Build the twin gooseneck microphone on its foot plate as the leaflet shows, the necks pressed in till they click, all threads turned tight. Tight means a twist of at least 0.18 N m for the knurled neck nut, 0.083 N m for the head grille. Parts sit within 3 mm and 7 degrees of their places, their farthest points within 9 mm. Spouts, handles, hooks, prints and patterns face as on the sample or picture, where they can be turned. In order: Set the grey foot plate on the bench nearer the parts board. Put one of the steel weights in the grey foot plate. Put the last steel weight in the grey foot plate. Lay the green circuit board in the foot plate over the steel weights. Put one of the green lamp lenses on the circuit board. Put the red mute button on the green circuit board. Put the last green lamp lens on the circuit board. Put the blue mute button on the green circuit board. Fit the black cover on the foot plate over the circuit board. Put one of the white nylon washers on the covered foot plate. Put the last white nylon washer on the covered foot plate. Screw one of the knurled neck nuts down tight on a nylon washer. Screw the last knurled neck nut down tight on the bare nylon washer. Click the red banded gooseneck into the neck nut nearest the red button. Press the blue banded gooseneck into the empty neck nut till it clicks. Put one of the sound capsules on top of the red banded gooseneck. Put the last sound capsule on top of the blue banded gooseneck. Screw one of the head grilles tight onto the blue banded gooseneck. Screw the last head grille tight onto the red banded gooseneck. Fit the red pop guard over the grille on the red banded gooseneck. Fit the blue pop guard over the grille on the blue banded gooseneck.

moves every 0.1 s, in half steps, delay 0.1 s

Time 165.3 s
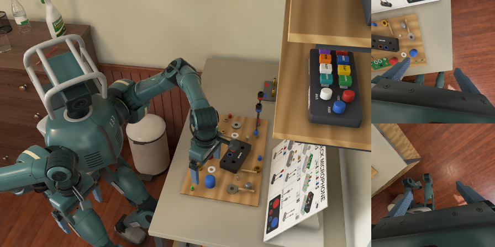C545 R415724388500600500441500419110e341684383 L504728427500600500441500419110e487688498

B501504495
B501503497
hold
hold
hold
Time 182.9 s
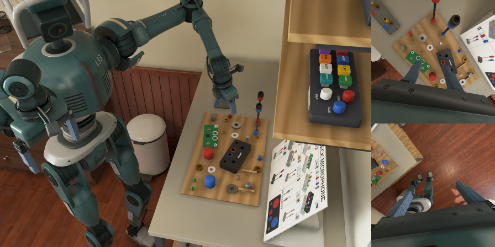C545 R415660389500600500440500420110e341620385 L530742505518598510543501410056e501667569

L498552394493502510500
L498554394493502510500
L496554395494500509500
L496556398494500509500
L498558400494502509500
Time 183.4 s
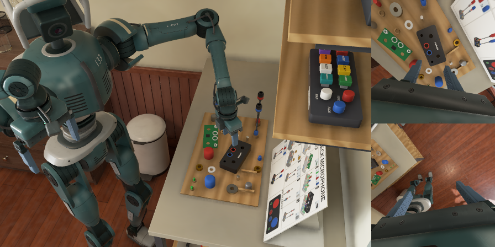C545 R415660389500600500440500420110e341620385 L529757477509599505543501410056e512671541

L498564402494502509500
L498566405494500509500e501542405
L497570412493500507500e494548410
L498570419494500506500
L500562443496500504500
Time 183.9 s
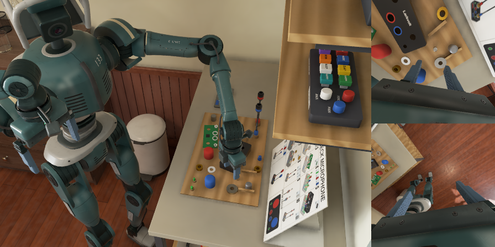C545 R415660389500600500440500420110e341620385 L527775453501600501543501410056e511683516

L500546469
L501524490
L501508499
hold
hold
L503512500500502500500
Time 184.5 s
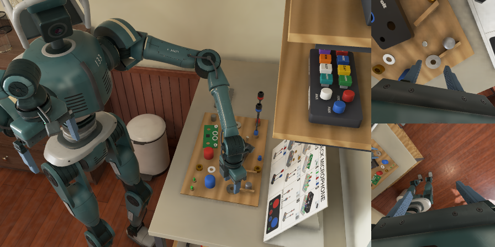C545 R415660389500600500440500420110e341620385 L527781449500600500543500410056e510688511

L504524501
L501530501
L501526501
L501520501
L499514501
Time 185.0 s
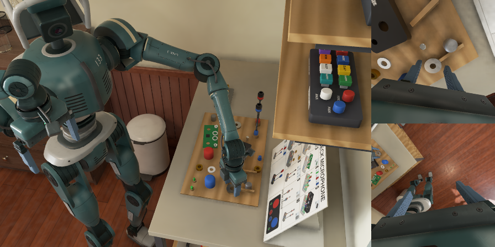C545 R415660389500600500440500420110e341620385 L528787449500600500542500409056e508693509

L500506500
hold
hold
L500504500499500501473
hold
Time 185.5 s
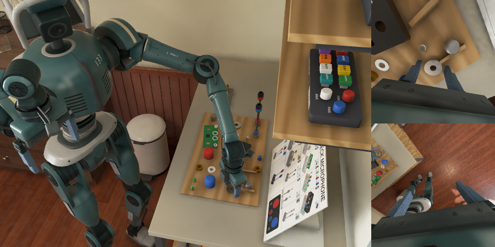C545 R415660389500600500440500420110e341620385 L528788449500600500542500409053e508693509

hold
hold
hold
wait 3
L500486500
L500466506
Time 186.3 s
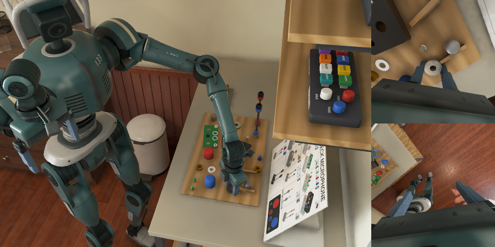C545 R415660389500600500440500420110e341620385 L528788449499600500542500409038e508692509

L503444523
L503436548500502500500
L506448576
L508468598501504501500
L508486609501504501500e502472598
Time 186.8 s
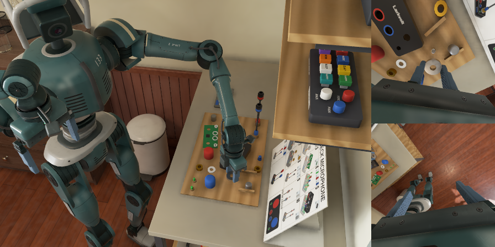C545 R415660389500600500440500420110e341620385 L529775461500600499541499409038e513682527

L508492612e495478596
L505496612500504500500e488484595
L506496610e482482592
L508496612501504501500e475486591
L508496612501504501500e470490588
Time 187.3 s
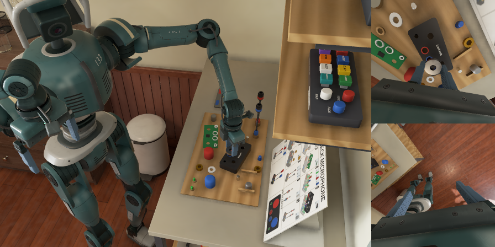C545 R415660389500600500440500420110e341620385 L531773490500600499538499407038e509677552

L508496612501504499500
L508496612501504499500
L506496610500504500500
L508496612500504500500
L508496612
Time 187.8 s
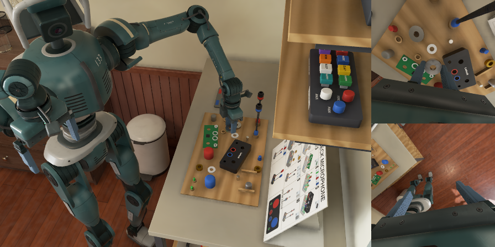C545 R415660389500600500440500420110e341620385 L533772520500600499534499406038e497676574

L508494612501504501500
L506494610501504501500
L508496612501504499500
L508498612501504499500
L508498612
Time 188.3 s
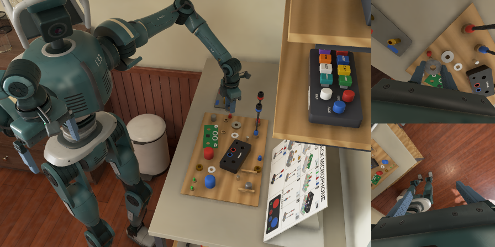C545 R415660389500600500440500420110e341620385 L535771549500600500531500405038e484675588

L508502606500504500500
L506508599
L505518572
L503524542503502500500
L502518518
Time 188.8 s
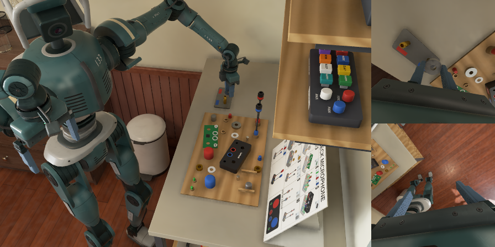C545 R415660389500600500440500420110e341620385 L537774573500600499529499404038e480674591

hold
hold
hold
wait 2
L496500499
L490500496
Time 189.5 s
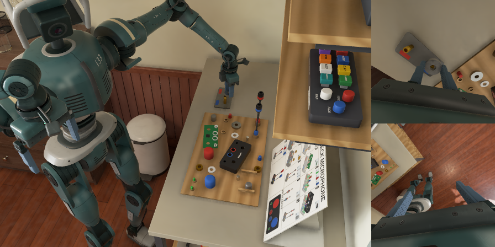C545 R415660389500600500440500420110e341620385 L537775574500600500528500404038e480674591

L489500494
L490500496
L490500496
L487500496
L487500496
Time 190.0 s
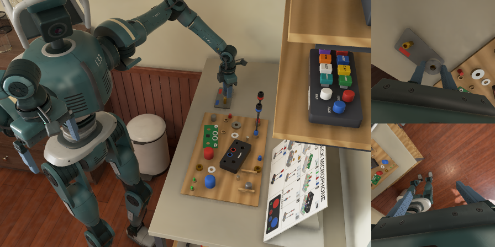C545 R415660389500600500440500420110e341620385 L534776573500600500528500404038e478674592

L491502497
L496506499
L499510499
L500512500
L501510501
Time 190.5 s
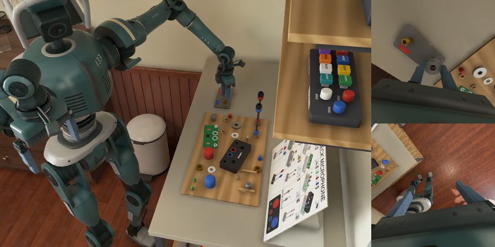C545 R415660389500600500440500420110e341620385 L532777573500600500528500404038e479674592

L501510501
L500510500
L500510500
L500510500
L500510500
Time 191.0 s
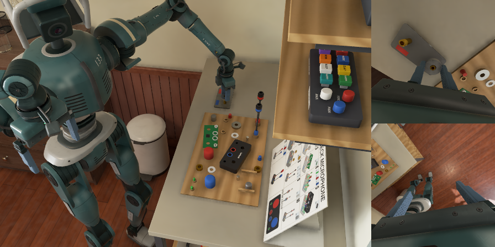C545 R415660389500600500440500420110e341620385 L532780573500600500528500404038e481674591

L500510500
L500500500
hold
hold
hold
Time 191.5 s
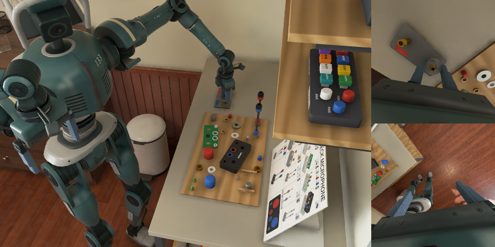C545 R415660389500600500440500420110e341620385 L532781573499600500528500404038e481674590

hold
hold
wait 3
L500502500
L500508500
L500512500
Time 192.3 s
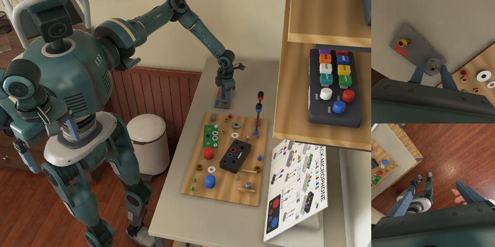C545 R415660389500600500440500420110e341620385 L532781573500600500528500404038e481675590

L500512500
L500510500
L500510500
L500512500
L500512500
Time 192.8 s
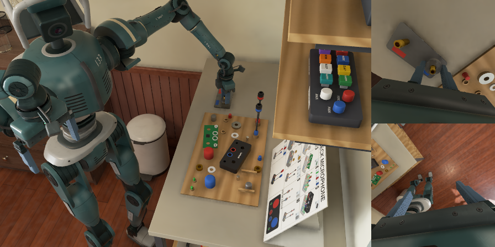C545 R415660389500600500440500420110e341620385 L532784573500600500528500404038e484675588

L500510500
L500510500
L500512500
L500512500
L500510500
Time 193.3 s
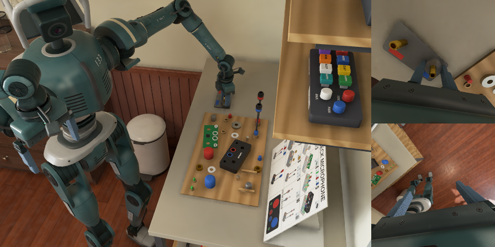C545 R415660389500600500440500420110e341620385 L532788573500600500528500404038e486676587

L500510500
L500514500
L500500500
L500500500500500500500
hold
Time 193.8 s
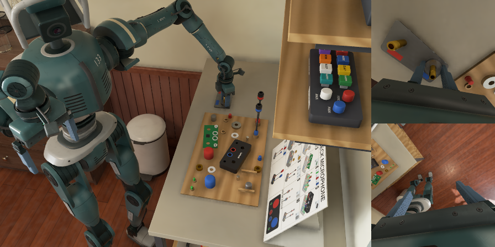C545 R415660389500600500440500420110e341620385 L533788573500600500528500404038e486676587

hold
hold
hold
L500500500500500500514
hold
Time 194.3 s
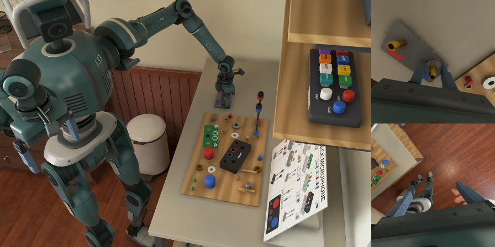C545 R415660389500600500440500420110e341620385 L533788573500600500528500404039e486676587

hold
hold
L499496501
L499480501
L500458500
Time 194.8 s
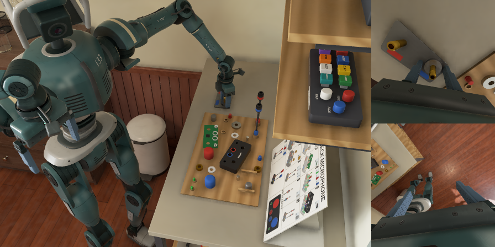C545 R415660389500600500440500420110e341620385 L532787573500600500528500404052e485676588

L500438494
L491434486500496500504
L479454462500490500500
L468480438499486501500
L475500411499482501500
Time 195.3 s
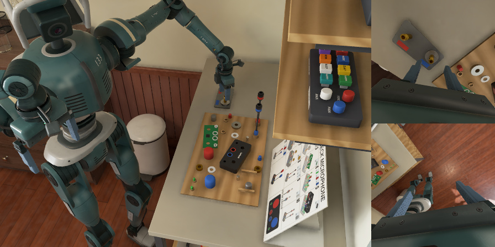C545 R415660389500600500440500420110e341620385 L529774567500600500532500405056e477673593

L491510395500478500500
L515516391500476500500
L535518399499476501500
L556518418499478501500
L565520437500482500500
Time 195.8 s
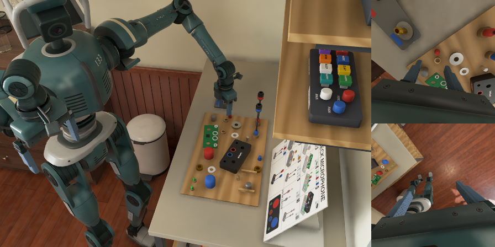C545 R415660389500600500440500420110e341620385 L532777541499600500550500414056e491677581

L549528461500488500500
L527532481499494499500
L510522496
hold
hold
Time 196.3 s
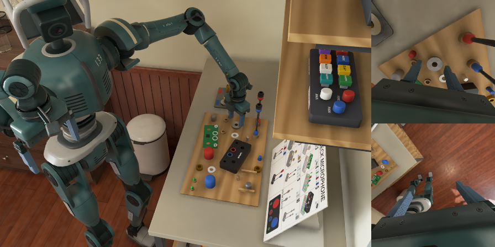C545 R415660389500600500440500420110e341620385 L541783534500600499557500418056e498681573

L499500499
L500508494
L501518493501498499500
L501522496
L501522499
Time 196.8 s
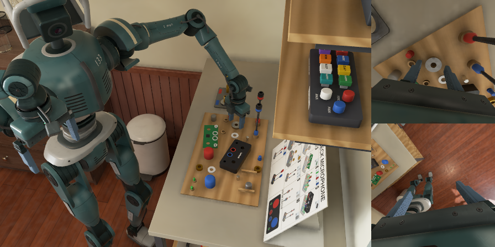C545 R415660389500600500440500420110e341620385 L541786533500600500558500418056e499682571

L500516500
L500512500
hold
hold
hold
L500504500499500501472
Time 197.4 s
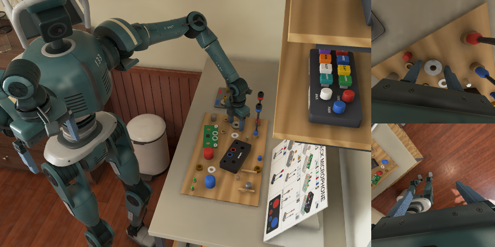C545 R415660389500600500440500420110e341620385 L541788533500600500558500418056e499683570

hold
hold
hold
hold
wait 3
L497486503
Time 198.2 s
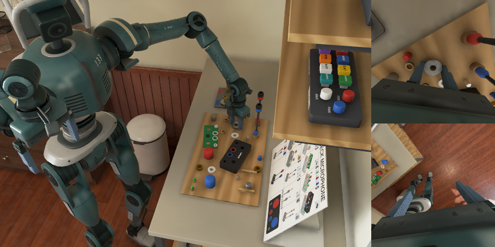C545 R414660389500600500440500420110e341620385 L541788533500600500558500418041e500683570

L493464510500498500500
L479440530500488500500
L464430554500480500500
L458438577500474500500
L460450589500470500500
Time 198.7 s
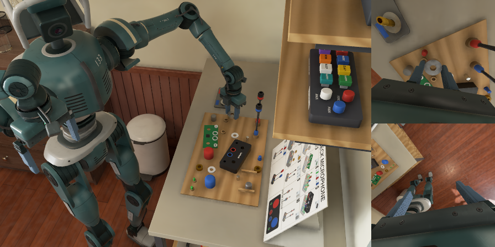C545 R415660389500600500440500420110e341620385 L535775544500600500567500426041e489676584

L468462601500468500500
L480470606500466500500
L488476612501466501500e442486539
L498482613501466501500e451494530
L509490613500466500500
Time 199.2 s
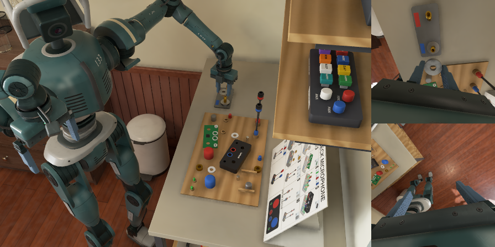C545 R415660389500600500440500420110e341620385 L530767572500600500587500450041e472671596

L519500612500468500500
L530514603503468500500
L539528589503472500500
L532538562501480499500
L520536534501488499500
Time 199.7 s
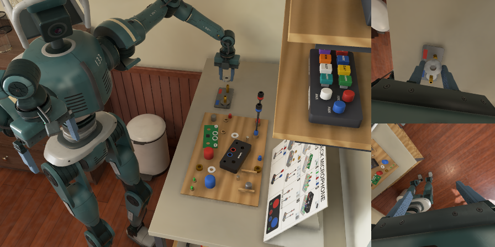C545 R415660389500600500440500420110e341620385 L537772596500600499597500474041e476673594

L507522513
L503508503
hold
hold
hold
L497500494
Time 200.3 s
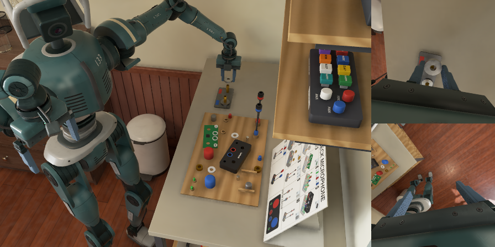C545 R415660389500600500440500420110e341620385 L538775598500600500597500477041e479674592

L497500492
L497502489
L498502487
L498502487
L497502489
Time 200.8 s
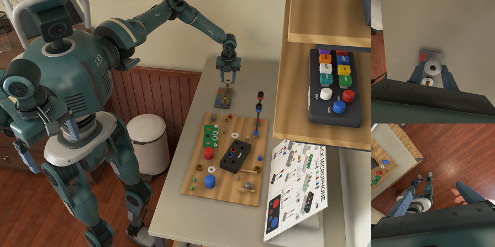C545 R415660389500600500440500420110e341620385 L538775595500600500597500477041e479674592

L497502489
L497502489
L497504492
L499506496
L500510500
